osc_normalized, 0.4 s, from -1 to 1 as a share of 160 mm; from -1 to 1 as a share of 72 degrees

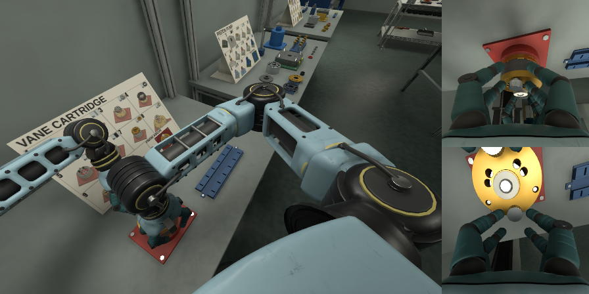R 298 -18 114, 0 0 -100, 16 -99 0, 33, tips 18 -25 131, 19 25 131, -19 24 131, -19 -24 131. L 412 25 104, -46 -7 -89, 16 -99 0, 33, tips 19 25 131, 19 -25 131, -19 -24 131, -19 24 131. Base. Camera 117 -45 575, 53 -38 -76, -58 -81 0

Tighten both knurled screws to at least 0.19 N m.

[0.035, -0.054, 0.004, 0.003, 0.000, 0.469, 0.40, 0.000, 0.000, 0.000, 0.000, 0.000, 0.000, 0.000, 0.000, 0.000, 0.000, 0.000, 0.000, -0.039, 0.058, 0.000, -0.004, -0.001, 0.466, 0.40, 0.000, 0.000, 0.000, 0.000, 0.000, 0.000, 0.000, 0.000, 0.000, 0.000, 0.000, 0.000, 0.000, 0.000, 0.000]
